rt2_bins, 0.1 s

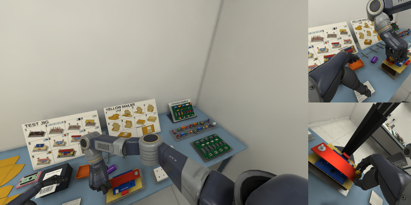R 407 110 104, 0 0 -100, -99 -13 0, 22, tips 15 27 125, 24 64 126, 7 64 125, -10 40 66, -22 39 60. L 412 303 147, 0 -56 -83, -94 29 -19, 96, tips 15 12 123, 21 -106 124, 4 -106 125, -13 -107 122, -28 -104 102. Base. Camera 117 -29 715, 80 -30 -53, -35 -94 0

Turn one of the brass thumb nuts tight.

0 128 128 128 128 127 122 240 128 128 128 128 128 128 128 128 128 128 128 128 128 128 128 128 128 128 128 128 128 0 128 128 128 128 128 128 128 128 128 128 128 128 128 128 128 128 128 128
